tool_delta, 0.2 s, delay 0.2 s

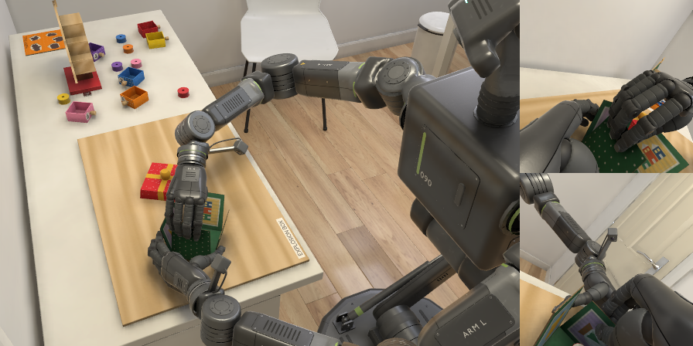R -127 783 644, -8 86 -50, 6 -49 -87, 0, tips 15 40 124, 21 54 125, 4 51 124, -12 48 121, -28 50 109. L -134 814 643, 13 34 93, 98 11 -18, 96, tips 15 16 119, 21 -114 118, 4 -115 119, -12 -114 118, -28 -110 98. Base. Camera 1664, 1 69 72, 100 -1 0

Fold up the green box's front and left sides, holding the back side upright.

R501500503500501500500t498506498i499494498m500498499r500499499l501500500 L500500500t500488504i500508504m500506503r500504503l500503503 B500500500
